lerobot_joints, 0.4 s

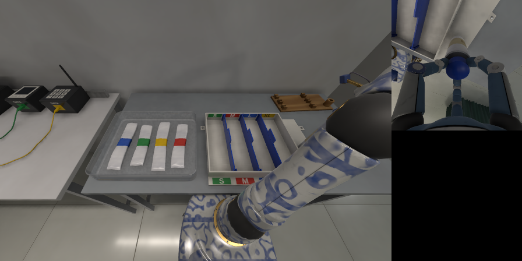R joints 53 18 -2 68 1 95 35, 329 -369 229, 1 2 -100, 0 -100 -2, 37, tips 0 -25 145, 24 15 145, -22 14 145. Torso joints 464. Base. Head 0 52. Camera 14 152 569, 62 0 -78, 0 -100 0
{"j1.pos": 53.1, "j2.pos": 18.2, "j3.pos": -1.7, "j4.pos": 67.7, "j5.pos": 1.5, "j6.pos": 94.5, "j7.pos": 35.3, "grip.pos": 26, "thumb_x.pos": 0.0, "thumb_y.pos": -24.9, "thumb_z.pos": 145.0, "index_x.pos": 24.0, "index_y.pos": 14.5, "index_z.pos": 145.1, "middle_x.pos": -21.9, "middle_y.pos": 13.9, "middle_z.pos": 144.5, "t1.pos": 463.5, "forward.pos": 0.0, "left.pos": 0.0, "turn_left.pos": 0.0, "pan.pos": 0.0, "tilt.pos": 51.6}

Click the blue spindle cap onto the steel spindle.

{"j1.pos": 53.1, "j2.pos": 18.8, "j3.pos": -1.8, "j4.pos": 67.7, "j5.pos": 1.5, "j6.pos": 94.8, "j7.pos": 35.3, "grip.pos": 15, "thumb_x.pos": 0.0, "thumb_y.pos": 6.9, "thumb_z.pos": 127.2, "index_x.pos": -14.8, "index_y.pos": -9.6, "index_z.pos": 116.7, "middle_x.pos": 15.0, "middle_y.pos": -9.2, "middle_z.pos": 116.9, "t1.pos": 461.7, "forward.pos": 0.0, "left.pos": 0.0, "turn_left.pos": 0.0, "pan.pos": -0.1, "tilt.pos": 51.5}
